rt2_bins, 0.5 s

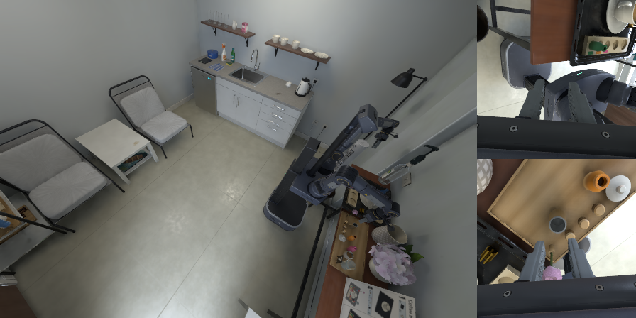R 356 -314 1143, 0 0 -100, -66 -75 0, 29. L 321 417 1216, 0 -57 -82, 0 -82 57, 31. Base. Camera -259 -1094 2167, -27 55 -79, 83 54 9

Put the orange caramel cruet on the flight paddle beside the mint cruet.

0 132 56 101 128 128 133 187 128 128 128 128 128 128 184 128 128 128
